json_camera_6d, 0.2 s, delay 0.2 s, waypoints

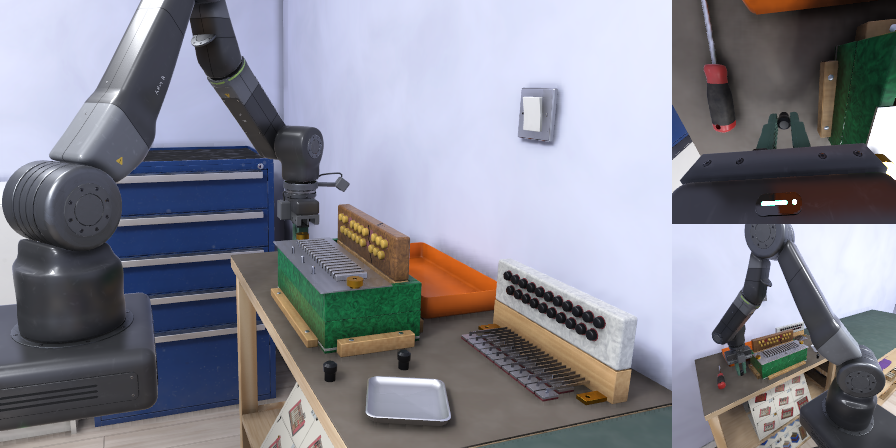R -74 62 1220, -2 97 22, 33 22 -92, 17. Base. Camera 387, 1 -97 -23
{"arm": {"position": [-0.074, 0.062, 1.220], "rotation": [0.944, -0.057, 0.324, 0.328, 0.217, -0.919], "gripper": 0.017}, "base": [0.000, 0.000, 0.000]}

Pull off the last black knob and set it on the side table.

{"arm": {"position": [-0.074, 0.085, 1.227], "rotation": [0.947, -0.060, 0.316, 0.321, 0.223, -0.920], "gripper": 0.033}, "base": [0.000, -0.001, 0.000]}
